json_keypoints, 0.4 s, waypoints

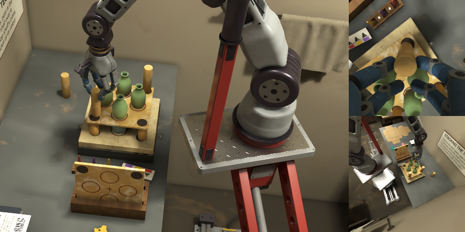R 460 426 996, 0 0 -100, 81 59 0, 24, tips 19 -21 147, 18 19 147, -18 13 145, -18 -12 144. Base. Camera -679 616 2054, 66 -25 -70, -27 -96 9
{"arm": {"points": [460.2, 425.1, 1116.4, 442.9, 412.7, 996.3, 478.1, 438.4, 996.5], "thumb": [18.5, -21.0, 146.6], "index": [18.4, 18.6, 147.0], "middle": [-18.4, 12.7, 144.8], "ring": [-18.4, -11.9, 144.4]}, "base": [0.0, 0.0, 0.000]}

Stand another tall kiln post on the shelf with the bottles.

{"arm": {"points": [460.0, 425.6, 1114.5, 448.6, 417.9, 994.5, 471.3, 434.5, 994.6], "thumb": [18.5, -11.2, 143.5], "index": [18.4, 5.4, 142.7], "middle": [-18.4, 7.2, 142.6], "ring": [-18.4, -6.3, 142.3]}, "base": [-0.2, 0.1, 0.000]}
